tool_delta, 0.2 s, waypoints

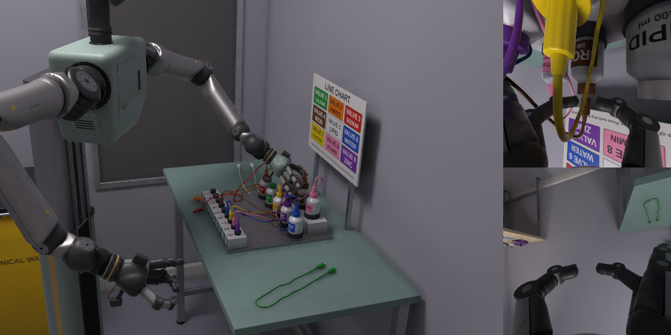R -144 765 1059, 88 47 5, -7 1 100, 24, tips 0 -22 129, 23 99 132, 0 20 131, -23 102 129. L 223 836 1874, 82 50 -27, 33 -3 95, 23, tips 0 21 129, 23 -106 126, 0 -19 130, -23 -102 129. Base. Camera 993, 1 39 92, 100 -3 0

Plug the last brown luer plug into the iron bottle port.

R501499500500500500501t500500500i500504496m500500500r500499500 L501499496501500500501t500500500i500498498m500500500r500500500 B500500500
